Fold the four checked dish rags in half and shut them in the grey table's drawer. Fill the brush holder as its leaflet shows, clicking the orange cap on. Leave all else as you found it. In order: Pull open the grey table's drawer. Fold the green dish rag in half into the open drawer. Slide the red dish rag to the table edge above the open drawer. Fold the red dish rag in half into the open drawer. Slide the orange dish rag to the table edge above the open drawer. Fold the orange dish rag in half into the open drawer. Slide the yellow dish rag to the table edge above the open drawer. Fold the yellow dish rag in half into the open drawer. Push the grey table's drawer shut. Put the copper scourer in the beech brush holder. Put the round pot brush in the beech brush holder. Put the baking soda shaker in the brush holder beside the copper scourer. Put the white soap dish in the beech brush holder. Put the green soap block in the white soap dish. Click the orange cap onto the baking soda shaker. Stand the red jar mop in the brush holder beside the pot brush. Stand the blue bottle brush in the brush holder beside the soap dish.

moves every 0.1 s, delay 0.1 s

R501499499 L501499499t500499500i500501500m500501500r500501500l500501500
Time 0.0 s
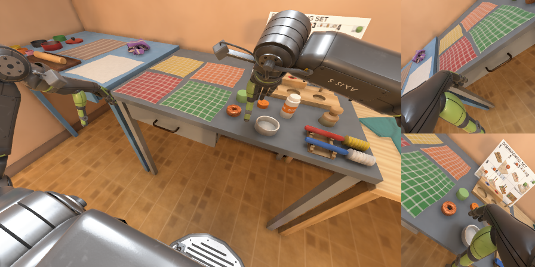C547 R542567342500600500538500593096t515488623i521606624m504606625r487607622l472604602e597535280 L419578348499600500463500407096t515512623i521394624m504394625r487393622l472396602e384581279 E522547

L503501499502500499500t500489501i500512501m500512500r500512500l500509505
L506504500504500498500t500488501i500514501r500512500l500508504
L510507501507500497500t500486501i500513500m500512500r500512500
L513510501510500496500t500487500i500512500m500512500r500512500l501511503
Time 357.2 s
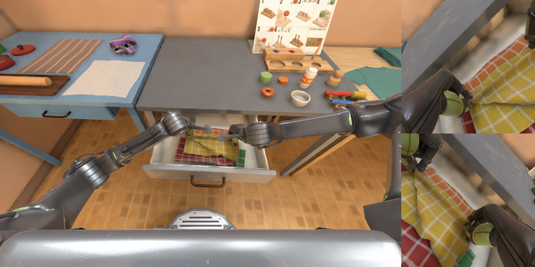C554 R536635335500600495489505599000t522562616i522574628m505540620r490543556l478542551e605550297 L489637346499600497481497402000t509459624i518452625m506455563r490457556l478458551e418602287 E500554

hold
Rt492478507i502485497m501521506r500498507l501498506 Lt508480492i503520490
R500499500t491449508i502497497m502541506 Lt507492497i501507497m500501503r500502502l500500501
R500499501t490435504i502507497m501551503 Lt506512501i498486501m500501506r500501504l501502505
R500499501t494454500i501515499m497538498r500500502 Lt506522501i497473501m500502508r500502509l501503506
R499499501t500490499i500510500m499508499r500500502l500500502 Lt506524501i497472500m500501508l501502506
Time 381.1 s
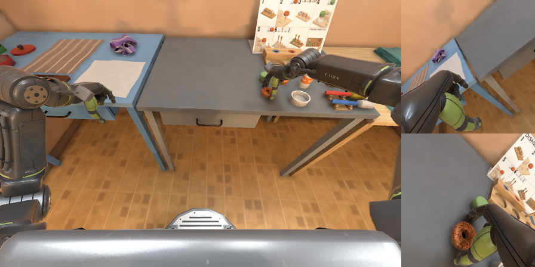C554 R581609391500600500500500600079t515500625i524593626m506593625r490540566l478539559e606543297 L421588339501599510490510401048t515496624i515410626m506456574r490460566l479461560e391597266 E500554

Rt500509500i500490500m500490500
Rt500509500i500496500m500495500
Ri500495500m500496500
Rt500504499i500497499m500497499
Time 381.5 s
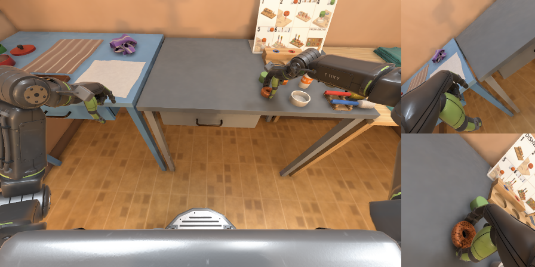C554 R581609391500600500500500600054t515511625i524581626m506580626r490540566l478539559e606543297 L421588339501599510490510401048t515496624i515410626m506456574r490460566l479461560e391597266 E500554

Rt501511499i499492499m500493498r500500497l501501498
Rt501519497i499489498m500490497
Ri499490499m500491498r500500497l501501497
Rt501523497i499487499m500489498r500500497
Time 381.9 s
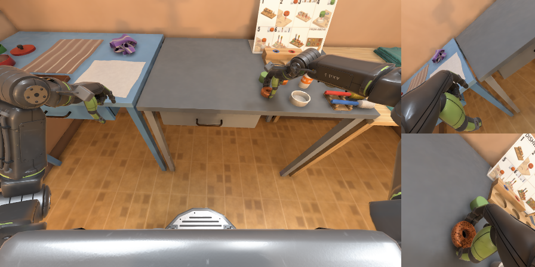C554 R581609391500600500500500600052t515512624i524579625m506578625r490540563l479540557e606543297 L421588339501599510490510401048t515496624i515410626m506456574r490460566l479461560e391597266 E500554

Rl500500498
Ri499487498r500500497l500500498
Rl500500498
Rr500501497l500501498
R500496499
R499490499r500501498l500501498
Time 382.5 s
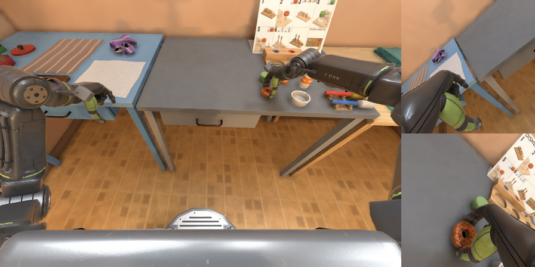C554 R581609391500600500500500600051t515511625i524578625m506577625r490540559l478541553e606543297 L421588339501599510490510401048t515496624i515410626m506456574r490460566l479461560e391597266 E500554

R499483499e499490500
R499479499
R497475498t502523496r500501499
R496473498
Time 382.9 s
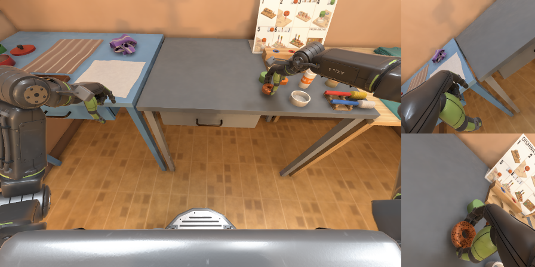C554 R580603391500600500500500600051t515511625i524578625m506577625r490541557l478541552e606539296 L421588339501599510490510401048t515496624i515410626m506456574r490460566l479461560e391597266 E500554

R494472498499499500500
R490472497r500502499l500500499
R487472496500499500500
R484473494500498500500
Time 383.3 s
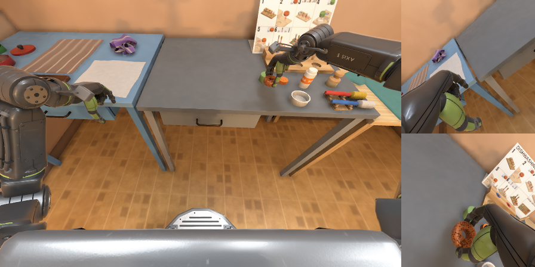C554 R578592391500600499499501600051t515512624i524578625m506577625r490542556l478542551e606534296 L421588339501599510490510401048t515496624i515410626m506456574r490460566l479461560e391597266 E500554

R483476493
R482478494500499500500
R484481495500499500500
R486485495
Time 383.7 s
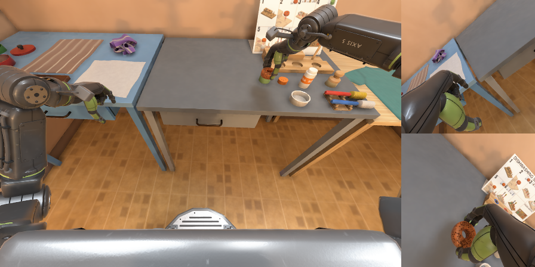C554 R570582389500600500497500600051t515512624i524578625m506577625r490544555l478542551e605530295 L421588339501599510490510401048t515496624i515410626m506456574r490460566l479461560e391597266 E500554

R491490496
hold
hold
R500499499
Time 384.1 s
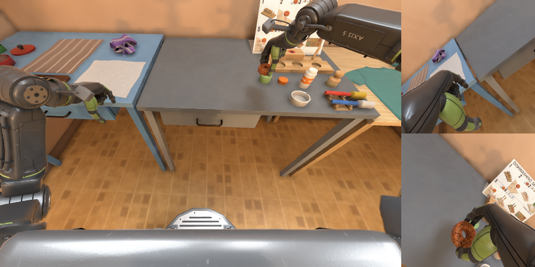C554 R567578387500600499496501600051t515512624i524578625m506577625r490544555l478542551e604527296 L421588339501599510490510401048t515496624i515410626m506456574r490460566l479461560e391597266 E500554

hold
B501498500
B504494500
B509487499
B515480499
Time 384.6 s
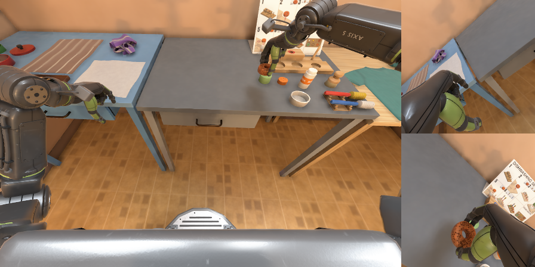C554 R567577388500600500496501600051t515512624i524578625m506577625r490544555l478542551e605527296 L422588339501599510490510401048t515496624i515410626m506456574r490460566l479461560e392597267 E500554

B520473498
B524467498
B528460497
B531456497
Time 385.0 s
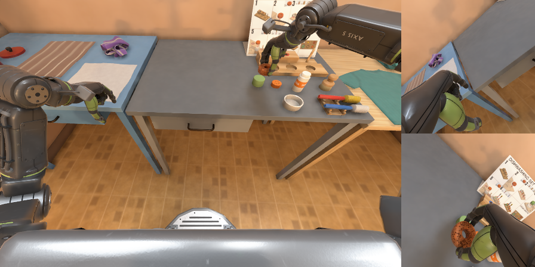C554 R569581390500600499496501600051t515512624i524578625m506577625r490544555l478542551e606531299 L423591342501599510490510401048t515496624i515410626m506456574r490460566l479461560e394600270 E500554

B534452497
B536448497
B538445497
B540443497
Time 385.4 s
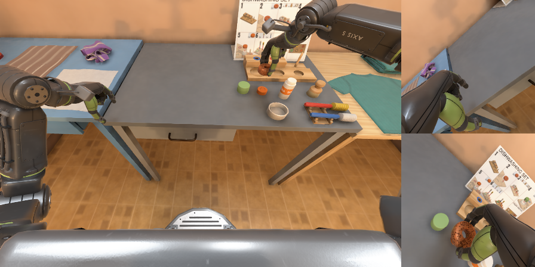C555 R570581391500600499496501600051t515512624i524578625m506577625r490544555l478542551e608531299 L425591343501599510490510401048t515496624i515410626m506456574r490460566l479461560e395601270 E500554

B541443496
L500499499 B542442496
B541442496
B540443497
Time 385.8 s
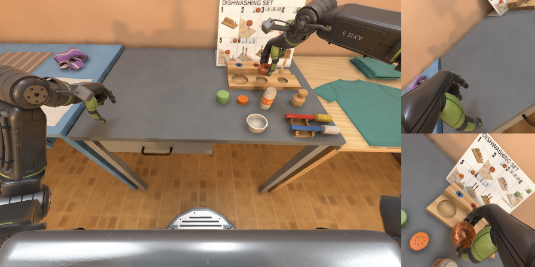C555 R568581390500600499497501600051t515512624i524578625m506577625r490544555l478542551e604531297 L422592343501599510489510401048t515496624i515410626m506456574r490460566l479461560e391601270 E500554

B538446497
B535449497
B533453497
B530458497
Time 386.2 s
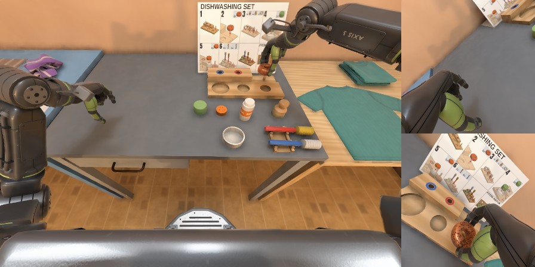C554 R566582391500600499494501600051t515512624i524578625m506577625r490544555l478542551e604531299 L421592340500599510492510401048t515496624i515410626m506456574r490460566l479461560e392601266 E500554

B526463497
B522469498
B518475499
B513483499
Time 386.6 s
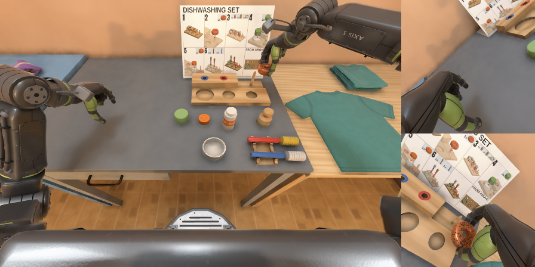C555 R566580389500600499496501600051t515512624i524578625m506577625r490544555l478542551e603529297 L421590340500599510490510401048t515496624i515410626m506456574r490460566l479461560e391599267 E500554

B507490499
hold
hold
hold
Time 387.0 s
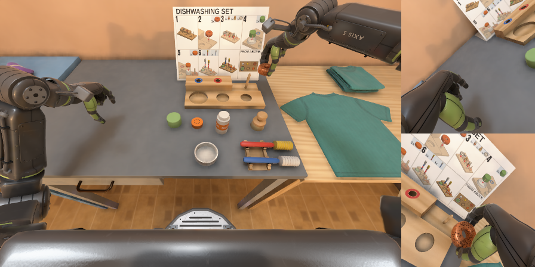C554 R563579386500600499495501600051t515512624i524578625m506577625r490544555l478542551e601529295 L418589336500599510491510401048t515496624i515410626m506456574r490460566l479461560e388599262 E500554

hold
hold
hold
hold
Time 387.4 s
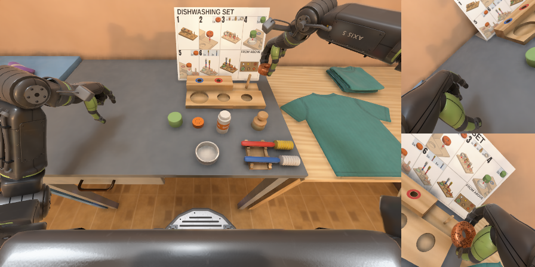C554 R565580390500600499494501600051t515512624i524578625m506577625r490544555l478542551e605530299 L421591339501599510492510401048t515496624i515410626m506456574r490460566l479461560e393600265 E500554

hold
hold
hold
R498499503500501500500
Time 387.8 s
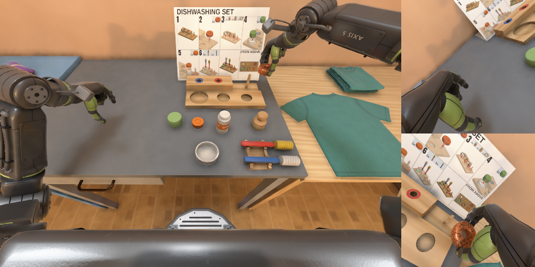C554 R565580390500600499494501600051t515512624i524578625m506577625r490544555l478542551e604530299 L421591339501599510492510401048t515496624i515410626m506456574r490460566l479461560e392600265 E500554

R495499507500502500500
R491500510500503500500
R490501512501503500500
R490503514501504500500
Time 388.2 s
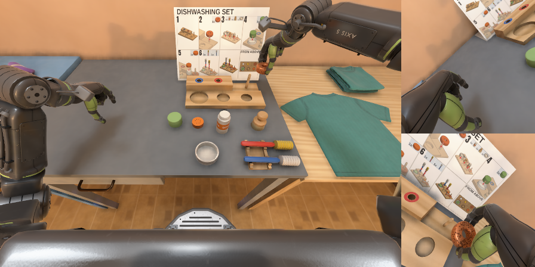C554 R563581393500600499497501600051t515512624i524578625m506577625r490544555l478542551e601530301 L421591339501599510492510401048t515496624i515410626m506456574r490460566l479461560e392600265 E500554

R491504514501505500500
R491505513501505500500
R492506512501504500500
R493508510
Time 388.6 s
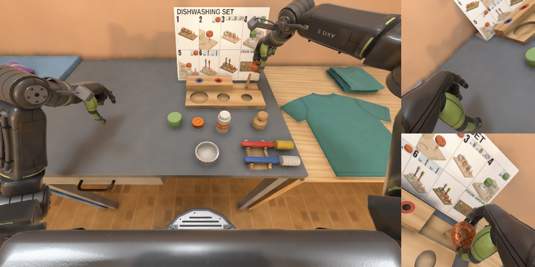C554 R559583399500600500503500600051t515512624i524578625m506577625r490544555l478542551e594532306 L421591339501599510492510401048t515496624i515410626m506456574r490460566l479461560e392600265 E500554

R495510508
R497509506
R498508503
R500504501
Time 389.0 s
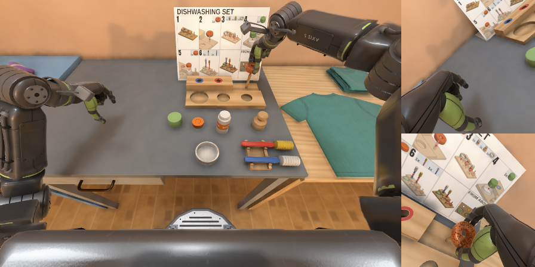C554 R556587403500600500505500600051t515512624i524578625m506577625r490544555l478542551e589534309 L421591339501599510492510401048t515496624i515410626m506456574r490460566l479461560e392600265 E500554

hold
hold
R500499498
hold
hold
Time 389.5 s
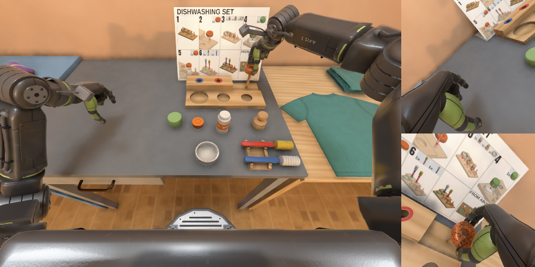C554 R556589403500600500505500600051t515512624i524578625m506577625r490544555l478542551e588535310 L421591338501599510492510401048t515496624i515410626m506456574r490460566l479461560e392600265 E500554

R501501499
R501503498
R502505498
R501505498
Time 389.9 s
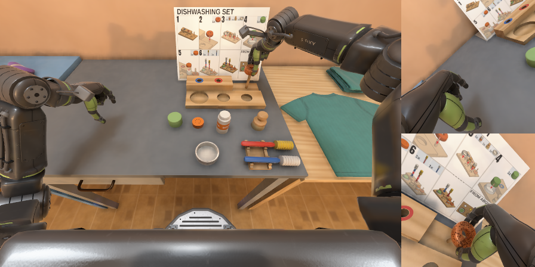C554 R556590403500600501505499600051t515512624i524578625m506577625r490544555l478542551e589536310 L421591339501599510492510401048t515496624i515410626m506456574r490460566l479461560e392600265 E500554

R500505498
R500505498
R501504499
R501504499
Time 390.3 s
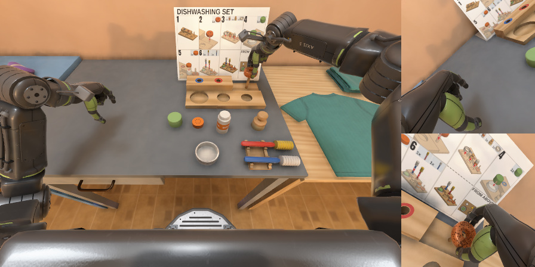C554 R556592403500600500505500600051t515512624i524578625m506577625r490544555l478542551e589537310 L421591339501599510492510401048t515496624i515410626m506456574r490460566l479461560e392600265 E500554

R500504499
R500505499
R500504499
R501504499
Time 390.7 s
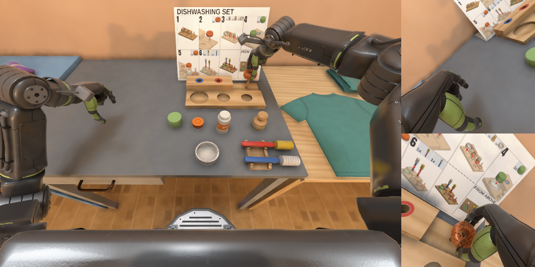C554 R556595403500600500505500600051t515512624i524578625m506577625r490544555l478542551e589538310 L421591339501599510492510401048t515496624i515410626m506456574r490460566l479461560e392600265 E500554

R501505499
R501505499
R500504499
R500504499
